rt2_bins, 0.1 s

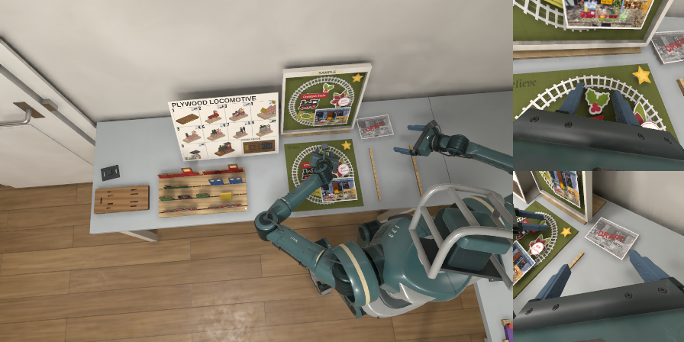R 440 -264 122, 59 40 -71, 57 -82 1, 107. L 521 34 25, 58 -41 -71, -58 -82 0, 53. Base. Camera 142 474 1398, 28 -9 -96, -34 -94 -1

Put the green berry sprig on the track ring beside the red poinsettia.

0 128 128 128 128 128 128 6 127 128 134 128 128 128 117 128 128 128
